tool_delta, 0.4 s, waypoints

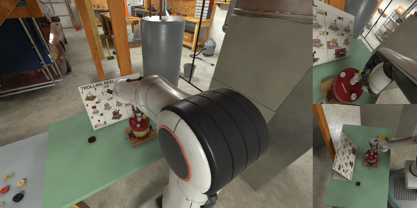R -69 541 581, 2 100 6, 49 -6 87, 1, tips 24 49 155, 26 80 157, 9 62 98, -14 58 88, -31 57 79. Base. Camera 722, 0 63 77, 100 0 0

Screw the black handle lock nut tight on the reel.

R501498501498493581499t502508496i501493496m500500497r500502496l500501496 B500500500
